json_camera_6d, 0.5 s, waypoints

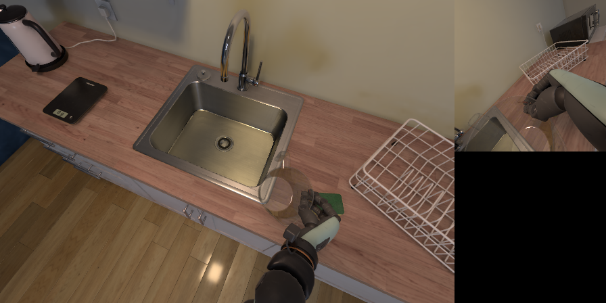R 190 104 505, -3 -55 84, 100 1 4, 0, tips 15 41 124, 21 52 126, 5 53 125, -11 50 122, -28 49 109. Base. Head 26 61. Camera 1612, 0 -48 -88
{"arm": {"position": [0.190, 0.104, 0.505], "rotation": [0.035, -0.836, -0.548, 0.999, 0.014, 0.042], "gripper": 0.000, "thumb": [0.015, 0.041, 0.124], "index": [0.021, 0.052, 0.126], "middle": [0.005, 0.053, 0.125], "ring": [-0.011, 0.050, 0.122], "little": [-0.028, 0.049, 0.109]}, "base": [0.000, 0.000, 0.000], "head": [0.455, 1.070]}

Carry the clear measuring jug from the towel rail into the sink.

{"arm": {"position": [0.190, 0.103, 0.505], "rotation": [0.036, -0.835, -0.549, 0.999, 0.014, 0.044], "gripper": 0.000, "thumb": [0.020, 0.066, 0.113], "index": [0.020, 0.037, 0.119], "middle": [0.005, 0.048, 0.122], "ring": [-0.011, 0.044, 0.118], "little": [-0.029, 0.049, 0.109]}, "base": [0.040, 0.018, 0.014], "head": [0.456, 1.070]}
